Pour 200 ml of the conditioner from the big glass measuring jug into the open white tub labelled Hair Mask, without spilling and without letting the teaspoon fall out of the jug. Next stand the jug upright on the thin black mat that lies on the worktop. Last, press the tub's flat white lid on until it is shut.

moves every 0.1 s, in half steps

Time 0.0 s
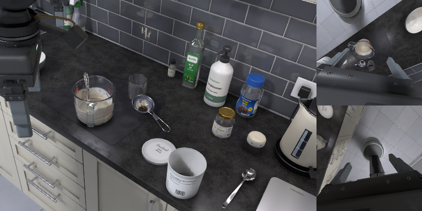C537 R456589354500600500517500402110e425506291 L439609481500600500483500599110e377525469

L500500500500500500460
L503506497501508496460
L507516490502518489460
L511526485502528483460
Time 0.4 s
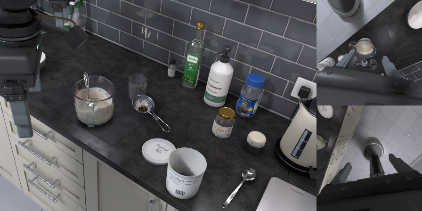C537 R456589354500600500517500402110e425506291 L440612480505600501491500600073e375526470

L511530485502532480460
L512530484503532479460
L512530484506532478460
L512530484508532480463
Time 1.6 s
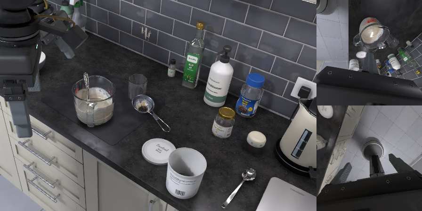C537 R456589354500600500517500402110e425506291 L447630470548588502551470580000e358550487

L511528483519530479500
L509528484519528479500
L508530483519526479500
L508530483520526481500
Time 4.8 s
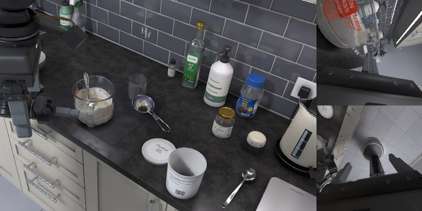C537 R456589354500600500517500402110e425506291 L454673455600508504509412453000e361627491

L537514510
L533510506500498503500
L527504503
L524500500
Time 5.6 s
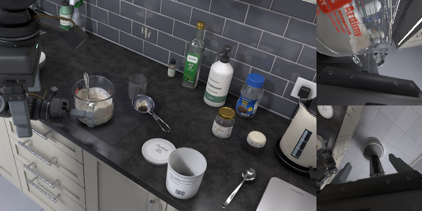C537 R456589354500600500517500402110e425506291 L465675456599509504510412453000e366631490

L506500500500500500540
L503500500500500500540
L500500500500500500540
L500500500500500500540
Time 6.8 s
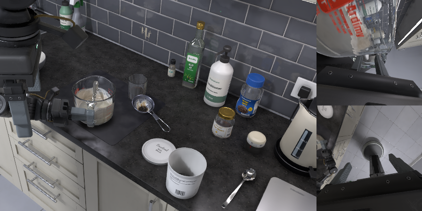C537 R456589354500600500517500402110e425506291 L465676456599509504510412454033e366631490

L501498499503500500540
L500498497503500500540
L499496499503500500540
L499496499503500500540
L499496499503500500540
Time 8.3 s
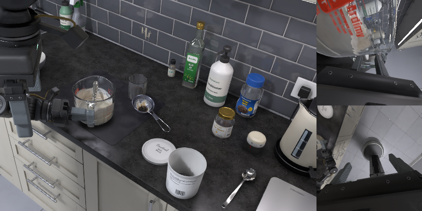C537 R456589354500600500517500402110e425506291 L465676456599509504510412454033e366631490

L500496500503500500540
L499498499503500500540
L499498499503500500540
L499498499503500500540
L499496499503500500540
L500496500503500500540
L500496500503500500540
L500496500503500500540
L499498499503500500540
L499498499503500500540
L499498499503500500540
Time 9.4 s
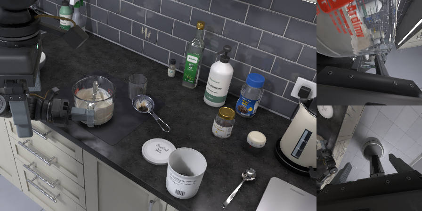C537 R456589354500600500517500402110e425506291 L465676456599509504510412454034e366631490

L500496500503500500540
L500496500503500500540
L500496500503500500540
L499498499503500500540
L499498499503500500540
L499498499503500500540
L499496499503500500540
L500496500503500500540
L500496500503500500540
L499496499503500500540
L499498499503500500540
L499498499503500500540
L500496500503500500540
L500496500503500500540
L501496499503500500540
L501498499503500500540
L499498499503500500540
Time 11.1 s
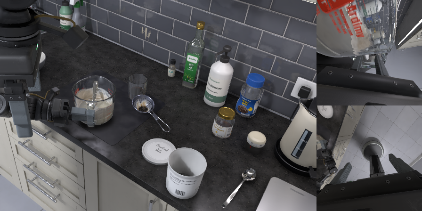C537 R456589354500600500517500402110e425506291 L466676456599510504510412454034e366631490

L499498499503500500540
L499496499503500500540
L499496499503500500540
L499496499503500500540
L499496499503500500540
L499496499503500500540
L499496499503500500540
L499498499503500500540
L499496499503500500540
L499496499503500500540
L499496499503500500540
L499496499503500500540
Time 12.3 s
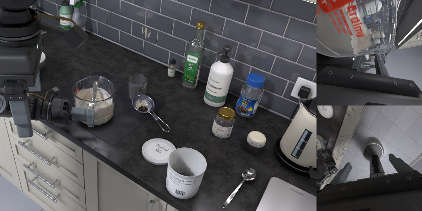C537 R456589354500600500517500402110e425506291 L465676456599510504510412454034e366631490

L499496499503500500540
L499496499503500500540
L500496500503500500540
L501496499503500500540
L501498499503500500540
L499498499503500500540
L499490499503500500540
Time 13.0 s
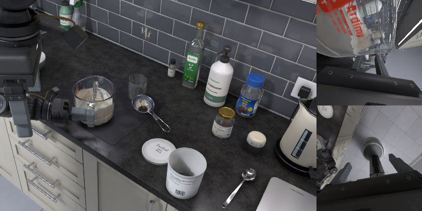C537 R456589354500600500517500402110e425506291 L466676456599510504510412454034e366631490

L499478499501500499540
L499458499500500497540
L499440499500500497540
L500430497497500497540
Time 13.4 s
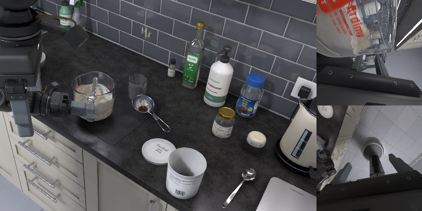C537 R456589354500600500517500402110e425506291 L465668457599510504511410458034e365627491

L500424497497500497540
L500432497497502497540
L498450496500502497540
L499468499503500497540
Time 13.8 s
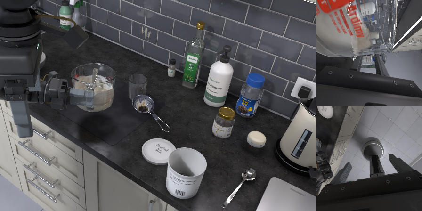C537 R456589354500600500517500402110e425506291 L465657456599510503510407464034e363618494

L499482499506500497540
L500490497506500497540
L500494497506500497540
L499494499507500498540
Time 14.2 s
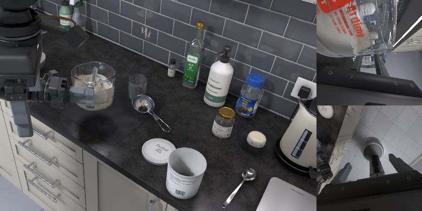C537 R456589354500600500517500402110e425506291 L465656456600509503510407465034e363618494

L499494499507500498540
L499494499507500498540
L500494497507500498540
L499494499507500498540
L499494499507502498540
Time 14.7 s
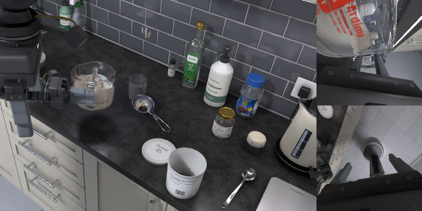C537 R456589354500600500517500402110e425506291 L466656456600509503510407465034e363618494

L497494497507502498540
L497492497507500498540
L499494499507498498540
L500494497507500498540
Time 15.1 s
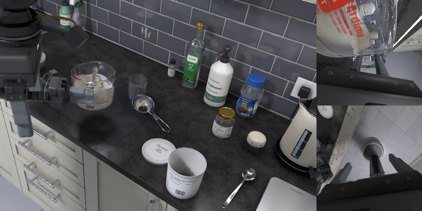C537 R456589354500600500517500402110e425506291 L465656456600509503510407464034e363618494

L500494497507500498540
L499492499507500498540
L499494499507500498540
L499494499506500497540
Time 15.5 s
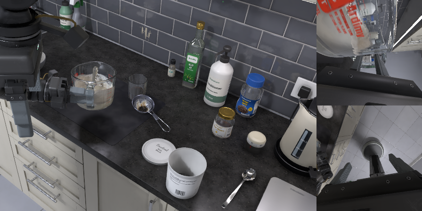C537 R456589354500600500517500402110e425506291 L465656456600509503510407464034e363618494

L499494499506500497540
L499494499507500498540
L499494499507500498540
L498492496506500500540
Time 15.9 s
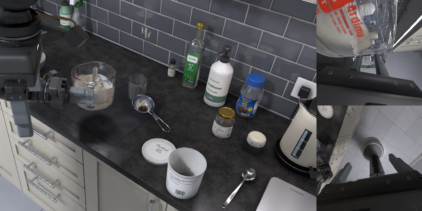C537 R456589354500600500517500402110e425506291 L465657456600509503509407464034e363618494

L498492496506500500540
L499492499507500498540
L499494499507500498540
L499494499507500498540
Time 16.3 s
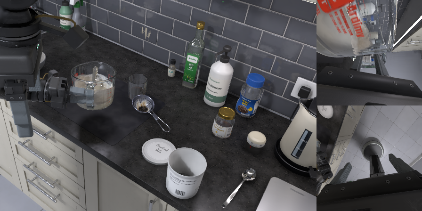C537 R456589354500600500517500402110e425506291 L465656456600509503510407465034e363618494

L499494499507500498540
L499494499507500498540
L500494497507500498540
L498494496507500498540
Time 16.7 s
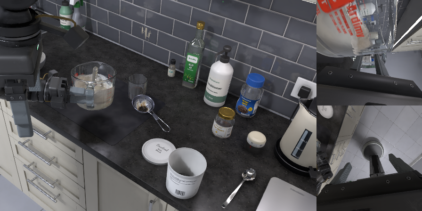C537 R456589354500600500517500402110e425506291 L465657456600509503510407465034e363618494

L499494499507500498540
L499494499507500498540
L499492499507500498540
L499492499507500498540
L499494499507500498540
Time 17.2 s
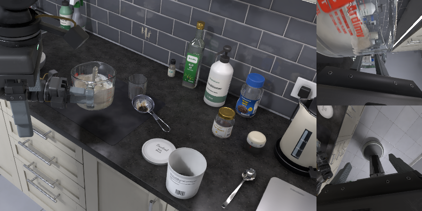C537 R456589354500600500517500402110e425506291 L465656456600509503510407464034e363618494

L499494499507500498540
L498494496507500498540
L499494499507500498540
L499494499506500497540
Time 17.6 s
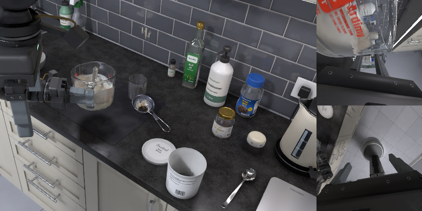C537 R456589354500600500517500402110e425506291 L465657456600509503510407464034e363618494

L499492499507500498540
L498494496506500500540
L499492499507500498540
L499494499507502498540
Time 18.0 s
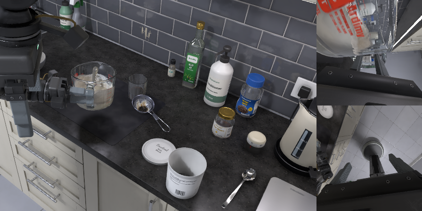C537 R456589354500600500517500402110e425506291 L465656456600509503510407464034e363618494

L499494499507500498540
L499494499507500498540
L498494496507500498540
L500492497507500498540
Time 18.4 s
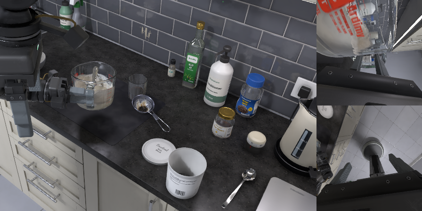C537 R456589354500600500517500402110e425506291 L465657456600509503510407464034e363618494

L500494497504500498540
L499494499507500498540e507496501
L499494499507500498540
L499492499507500498540
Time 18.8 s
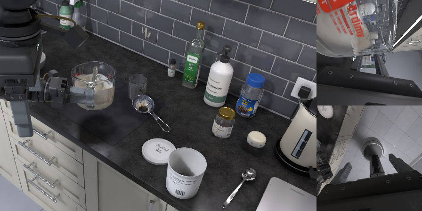C537 R456589354500600500517500402110e425506291 L466656456600509503510407464034e364617494

L497494497507500498540
L497494497507500498540
L499494499507500498540
L499494499507500498540
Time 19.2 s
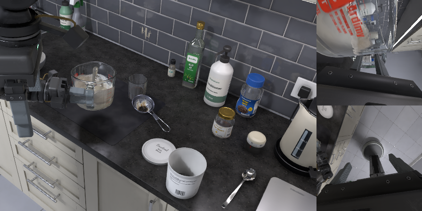C537 R456589354500600500517500402110e425506291 L465657456600509503510407464034e364618494

L499492499507500498540
L500494497506500500540
L500494497506500500540
L499492499506500497540
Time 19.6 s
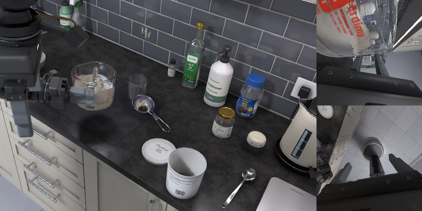C537 R456589354500600500517500402110e425506291 L466657456599510503510407465034e364617494

L499492499506500497540
L499494499507500498540
L499494499507500498540
L499494499507500498540
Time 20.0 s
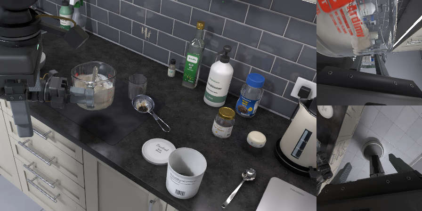C537 R456589354500600500517500402110e425506291 L466656456600509503510407465034e364617494

L497494497507500498540
L497494497507500498540
L500494497507500498540
L500494497507500498540
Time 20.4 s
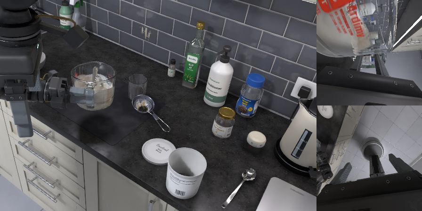C537 R456589354500600500517500402110e425506291 L466657456600509503510407464034e364618494

L499492499507500498540
L499492499507500498540
L499494499507500498540
L499494499507500498540
L497494497507500498540
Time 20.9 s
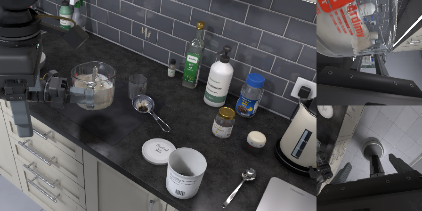C537 R456589354500600500517500402110e425506291 L465656456600509503510407464034e364618494

L497494497507500498540
L500494497506500500540
L500494497506500500540
L499492499507500498540
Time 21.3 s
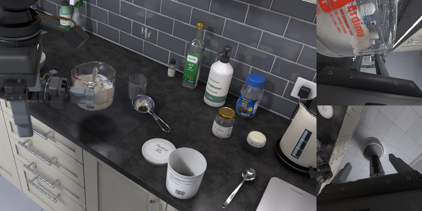C537 R456589354500600500517500402110e425506291 L465657456599510503510407465034e364617494

L502484483504506498540
L512470454497516500540
L519456428492526503540
L523448413487530505540
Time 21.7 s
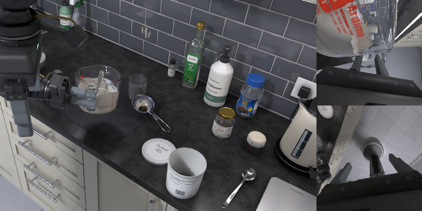C537 R456589354500600500517500402110e425506291 L469651446599512490508405471034e364615495

L521446408487532505540
L520446407487532505540
L520446410487532505540
L521444408487532505540
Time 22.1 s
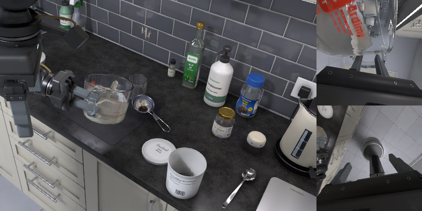C537 R456589354500600500517500402110e425506291 L473642428593514465508402483034e368612496

L524448411489530503540
L530454411490530505540
L540466412489530506540e570514491
L550478416488530508540e587518482
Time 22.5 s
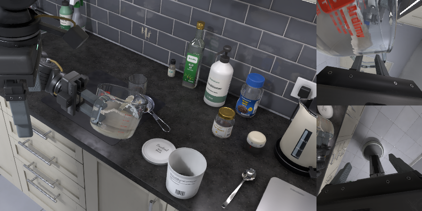C537 R456589354500600500517500402110e425506291 L481635410582514444512401494034e379614495

L556486415486530509540
L559490418488530510540
L560492419488528510540
L560492419489528509540
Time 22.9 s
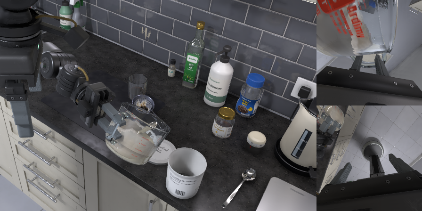C537 R457590354500600500517500402110e425506291 L493635393566513426522403502034e398619489

L559490421489528509540
L556488424489526509540
L547490440490520508540e574504454
L532492456493514505540e554498465
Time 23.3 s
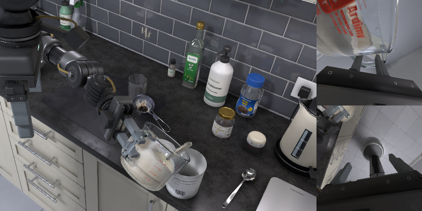C537 R457590354500600500517500402110e425506291 L504635379550510414532405507035e416622479

L519492474497508500540
L507490490500502497540
L500492500501500496540
L497492500503498494540
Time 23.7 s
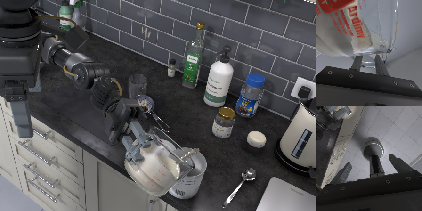C537 R456589354500600500517500402110e425506291 L506634377547510412533406507035e421622476

L499494499503498494540
L499494499501500496540
L499494499500500497540
L497492497501500496540
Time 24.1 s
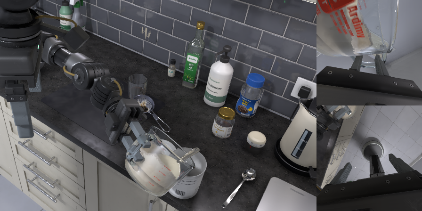C537 R457590354500600500517500402110e425506291 L506634377548510413533406507035e421622476

L496492499501500496540
L497492500501500496540
L497494500501500496540
L499494499500500494540
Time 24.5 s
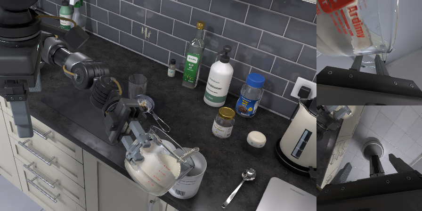C537 R457589354500600500517500402110e425506291 L506634377548510413533406507035e421622476

L499494499500500494540
L499494499501500496540
L496494499501500496540
L496494499501500496540
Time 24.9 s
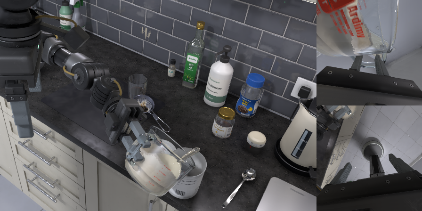C537 R457590354500600500517500402110e425506291 L506634377548510413532406507035e421622476

L496494499501500496540
L499494499501500496540
L499494499500500497540
L499494499500500497540
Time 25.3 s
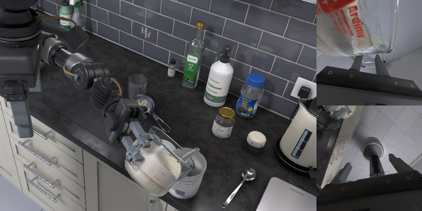C537 R457590354500600500517500402110e425506291 L506634377548510413533406507035e421622476

L497494500501500496540
L497494500501500496540
L497494500501500496540
L496492499501500496540
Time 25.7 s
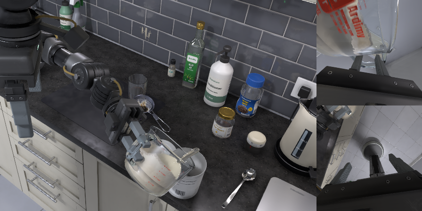C537 R457589354500600500517500402110e425506291 L506634377548510413533406507035e421622476

L497492497501500496540
L499494499501500496540
L499494499500500494540
L497494500500500494540
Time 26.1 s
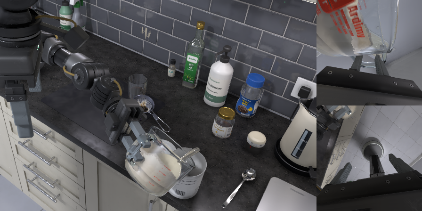C537 R457590354500600500517500402110e425506291 L506634377548510413533406507035e421622476

L496494499501500496540
L497494500501500496540
L496494499501500496540
L499494499501500496540
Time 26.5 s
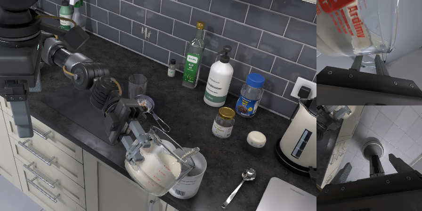C537 R457589354500600500517500402110e425506291 L505634377548510413533406507035e421622476

L499494499501500496540
L499494499501500496540
L496494499501500496540
L496494499501500496540
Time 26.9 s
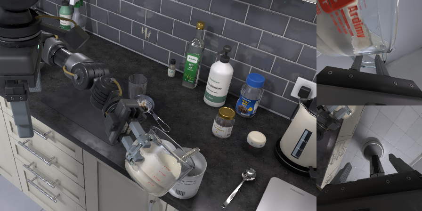C537 R457590354500600500517500402110e425506291 L506634377548510413533406507035e421622476

L497492500501500496540
L497492500501500496540
L499494499501500496540
L499494499501500496540
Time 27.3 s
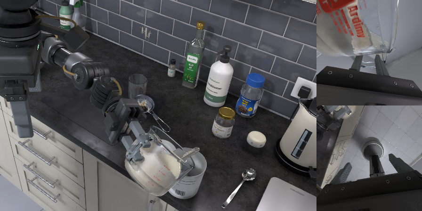C537 R457589354500600500517500402110e425506291 L506634377548511413533406507035e421622476

L499494499500500494540
L497492500500500494540
L496494499500500497540
L496494499500500497540
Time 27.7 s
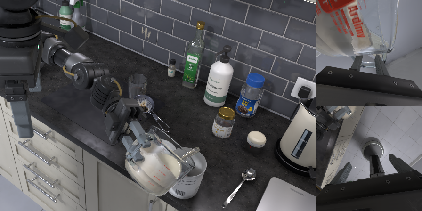C537 R457589354500600500517500402110e425506291 L506634377548510413533406507035e421622476

L497494497501500496540
L499494499501500496540
L499494499501500496540
L497494500501500496540
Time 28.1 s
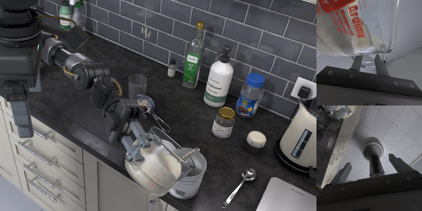C537 R457590354500600500517500402110e425506291 L506634377548510413533406507035e421622476

L496494499501500496540
L497494500501500496540
L497494500501500496540
L499494499501500496540
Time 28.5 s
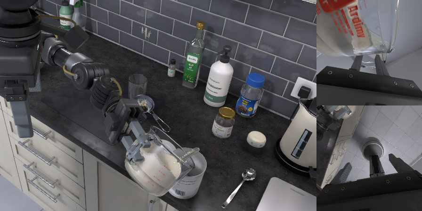C537 R457589354500600500517500402110e425506291 L506634377548510413533406507035e421622476

L497492497501500496540
L497492497500500494540
L497492500500500494540
L497494500500500497540
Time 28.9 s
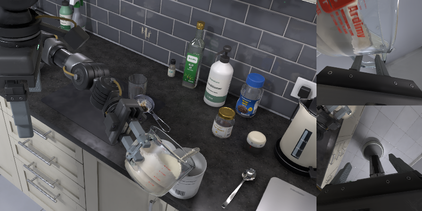C537 R457589354500600500517500402110e425506291 L506634377548510413533406507035e421622476

L502488504497502503540
L505480507491502510540
L512474511488500513540
L512478511488500513540
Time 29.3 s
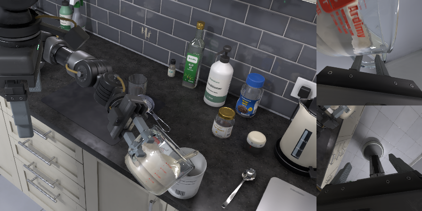C537 R457590354500600500517500402110e425506291 L508632379546509412542410513035e421622476

L516478512488500513540
L516480512488500513540
L519474512488500513540
L519472512489500515540
